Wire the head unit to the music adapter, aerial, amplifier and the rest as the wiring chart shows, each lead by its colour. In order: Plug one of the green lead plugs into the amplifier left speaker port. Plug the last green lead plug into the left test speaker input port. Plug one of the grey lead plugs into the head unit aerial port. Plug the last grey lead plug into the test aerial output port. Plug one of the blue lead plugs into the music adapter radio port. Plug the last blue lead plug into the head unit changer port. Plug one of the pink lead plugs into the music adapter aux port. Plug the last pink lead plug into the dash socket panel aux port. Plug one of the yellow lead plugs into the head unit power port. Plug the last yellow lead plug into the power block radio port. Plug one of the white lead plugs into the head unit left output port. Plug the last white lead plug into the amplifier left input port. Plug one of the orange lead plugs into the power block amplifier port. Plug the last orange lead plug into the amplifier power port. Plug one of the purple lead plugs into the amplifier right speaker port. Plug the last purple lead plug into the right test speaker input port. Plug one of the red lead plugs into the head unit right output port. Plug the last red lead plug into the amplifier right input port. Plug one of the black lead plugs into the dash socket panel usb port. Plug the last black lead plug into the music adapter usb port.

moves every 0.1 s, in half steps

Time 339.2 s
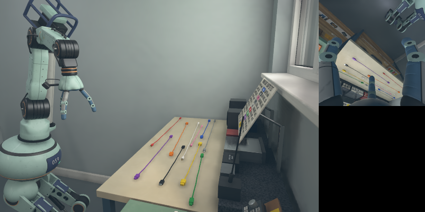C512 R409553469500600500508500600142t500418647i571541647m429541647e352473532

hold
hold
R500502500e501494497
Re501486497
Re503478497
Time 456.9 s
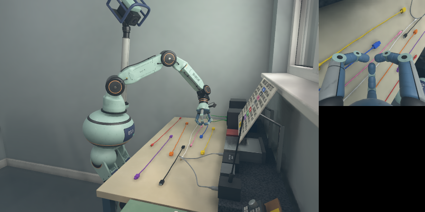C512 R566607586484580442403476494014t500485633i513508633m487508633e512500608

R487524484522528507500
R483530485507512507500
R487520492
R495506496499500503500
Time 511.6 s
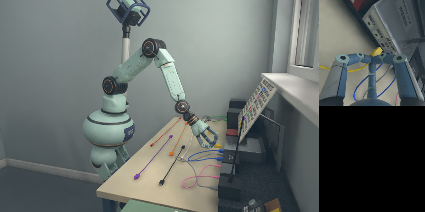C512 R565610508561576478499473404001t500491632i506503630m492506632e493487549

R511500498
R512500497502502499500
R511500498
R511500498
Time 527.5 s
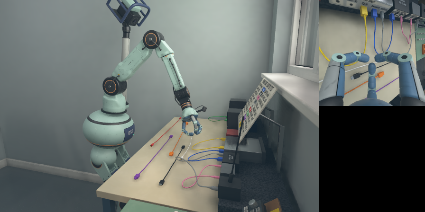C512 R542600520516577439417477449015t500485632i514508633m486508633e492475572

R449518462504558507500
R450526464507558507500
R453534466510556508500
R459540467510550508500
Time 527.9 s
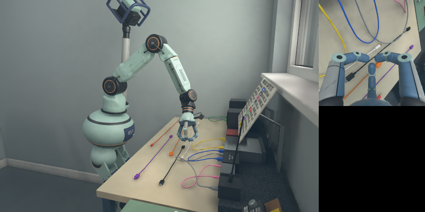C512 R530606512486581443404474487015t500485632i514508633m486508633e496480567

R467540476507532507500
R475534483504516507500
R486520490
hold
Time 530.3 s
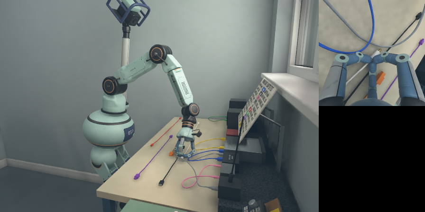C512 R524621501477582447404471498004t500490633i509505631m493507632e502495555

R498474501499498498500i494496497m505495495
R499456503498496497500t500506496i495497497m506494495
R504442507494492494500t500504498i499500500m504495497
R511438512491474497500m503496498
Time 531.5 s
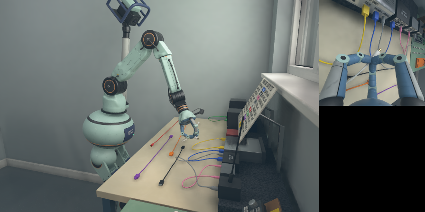C512 R543601516533575443438472427001t500491633i506503630m492506633e491475566

R550502536503446501500m509493492
R549506535501448502500t500508495
R551508533501448502500
R557514527501448504500
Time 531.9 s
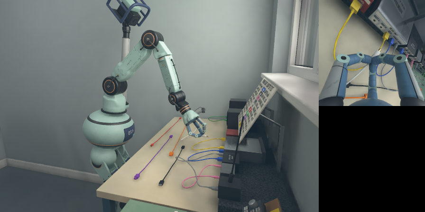C512 R555603524551576460472471408001t500492633i505504630m492507633e491475565

R561522520499450506500
R559528506496458505500
R553528493495470503500
R544524487497482499500
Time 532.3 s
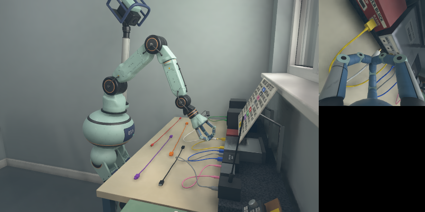C512 R567609526557577473499468405001t500492633i505504630m492507633e495482562

R531518489
R517510493t500506496i495497497m508493493
Rt500505496i497498498m507494494
hold
hold
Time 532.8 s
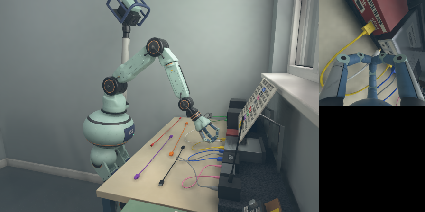C512 R570610524558577474500468405001t500491633i505503630m492507633e498486560

R502500499
R505502497499500498500
R507502496498500497500
R508504494
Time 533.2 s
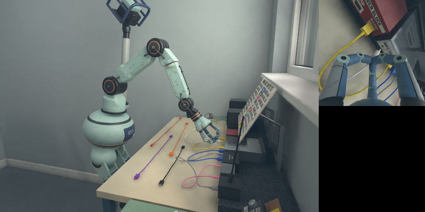C512 R571611524559576474500468405001t500491633i505503630m492507633e498486560

R509504496499498498500
R509504496498498497500
R508502494
R507502496
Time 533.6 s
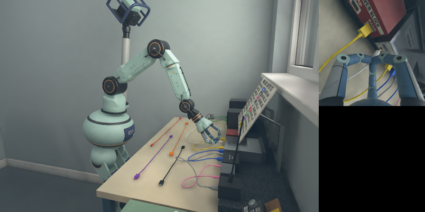C512 R573611523561575473500467406001t500491633i505503630m492507633e499488559

R504504495
R504504495
R502504496
R502504496
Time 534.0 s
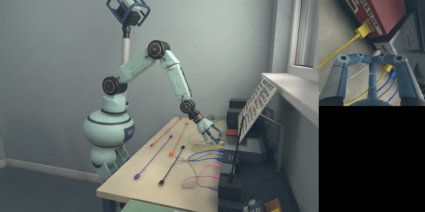C512 R574612522561575473500467406001t500491633i505503630m492507633e499489558

R502504496
hold
R503502498
R507500496
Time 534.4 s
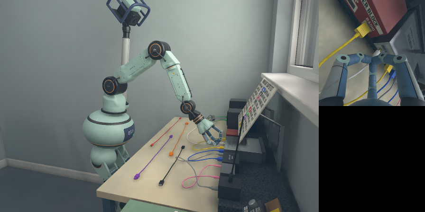C512 R575613521561575473500466406001t500491633i506503630m492507633e500490558

R509500496
R512498497t500506496i496497498m508493494
R515498497t500507496i495497497m509493493
R517498496t500508495i494497496m509493492
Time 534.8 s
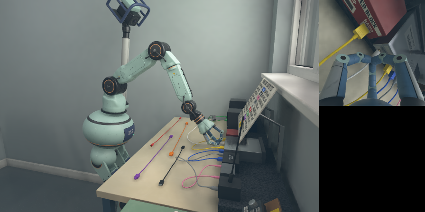C512 R576613521561575473500467406001t500491633i505503630m492506633e500490558

R519500492m510493492
R522500490
R523500492
R523500492
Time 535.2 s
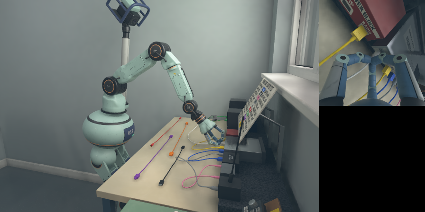C512 R577613521560575474500467406001t500491632i505503630m492506633e501491558

R525502491
R503502498500500500500
hold
R503504498
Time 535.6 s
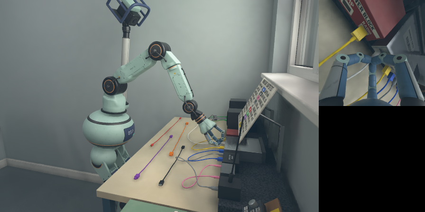C512 R577613521560575474500467406001t500491632i505503630m492506633e500491558

hold
hold
hold
R511500495501502497500
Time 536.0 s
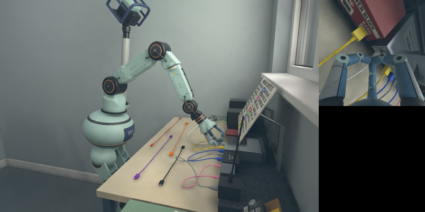C512 R577613521560575474500467406001t500491632i505503630m492506633e500491558

R517500493m509493492
R511500495499500498500t500505497i497499499m506495495
R503500498t500499499i503502501m499499498
R502502499t500494500i507505503m495502500
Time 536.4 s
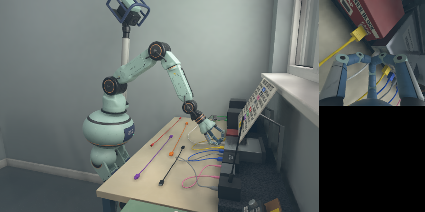C512 R577612520561574473500466406002t500490632i506504630m492506632e500491558

R500502500t500494500i508505503m494502500
R497500502t500495501i509505504m494502501
R494496502i508505504m497501500
R489486505i503501501m499500500
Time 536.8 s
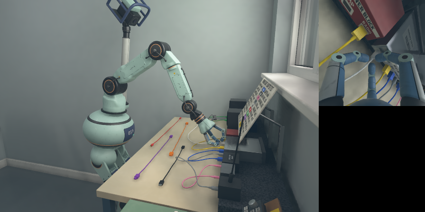C512 R576612521561574473499467406017t500484633i515509633m486508633e500490558

R481476508i499500500
R467462512501496502500t500501500i498499499m501500500
R460452519501490502500t500501500
R463456546501480502500
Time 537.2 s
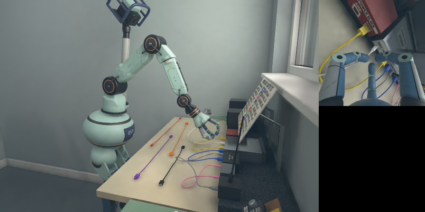C512 R569603525562575477505467406015t500485633i514508633m487508633e494482560

R473466575501468502500
R489480599499460503500
R499492614501454504500
R505498619501450504500
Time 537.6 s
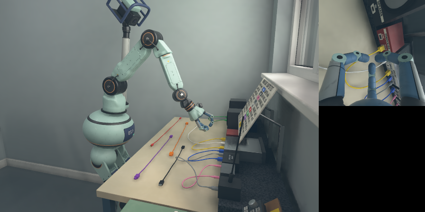C512 R567599548565576496534467412015t500485633i514508632m487508633e490474566

R507500623501446504500
R507502623502446503500
R507502623502444503500
R507502620501444504500
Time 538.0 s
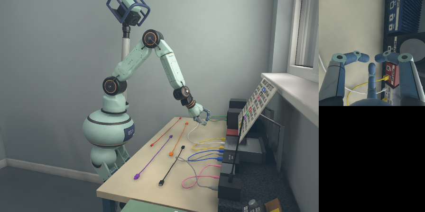C512 R568599575559578522567468433015t500485633i514508632m487508633e491473572

R509502621499444506500
R509502621499444506500
R509502621499444503500
R507504620499448503500
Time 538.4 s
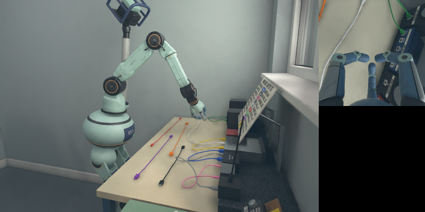C512 R569599602543580542589470466015t500485633i514508632m487508633e495475580

R508508617499452503500
R509516607499456503500
R507526594499462503500
R505536576498470501500
